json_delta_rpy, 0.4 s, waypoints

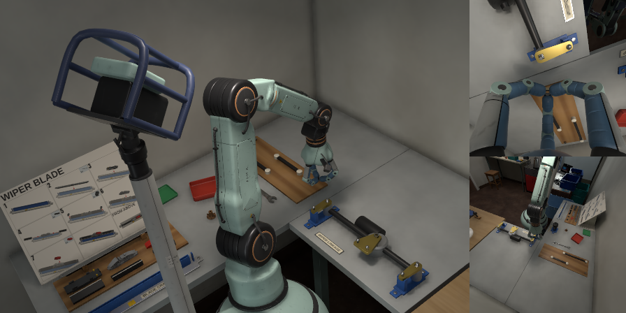R 162 -323 112, 1 0 -100, 63 77 1, 8, tips 0 -12 131, 10 6 131, -11 6 131. Base. Camera -1026 301 1227, 77 -24 -59, -39 -91 -13

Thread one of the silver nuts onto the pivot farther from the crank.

{"arm": {"position": {"x": -35.3, "y": -5.0, "z": -21.1}, "rotation": {"roll": -0.5, "pitch": 0.4, "yaw": 31.8}, "grip": 0.00, "thumb": {"thumb_x": 0.0, "thumb_y": 5.0, "thumb_z": -3.2}, "index": {"index_x": -7.6, "index_y": -4.4, "index_z": -5.4}, "middle": {"middle_x": 7.5, "middle_y": -4.2, "middle_z": -5.2}}, "base": {"forward": -0.1, "left": 0.0, "turn_left": 0.0}}
